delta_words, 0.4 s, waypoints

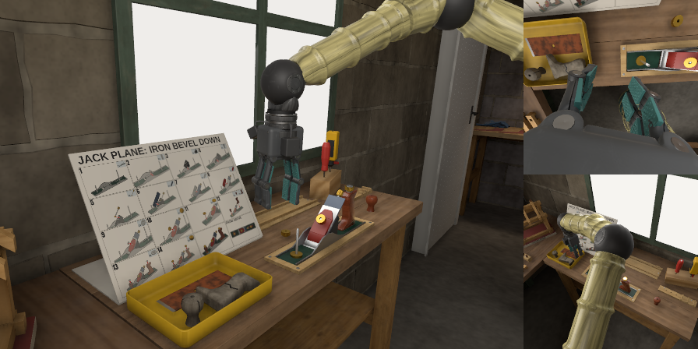R 39 246 761, -1 100 0, 87 1 49, 55. Base. Camera 426, 1 26 97, 100 -3 0

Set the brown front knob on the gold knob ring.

R right 94 up 4 away 120 tipright 1 B500500500
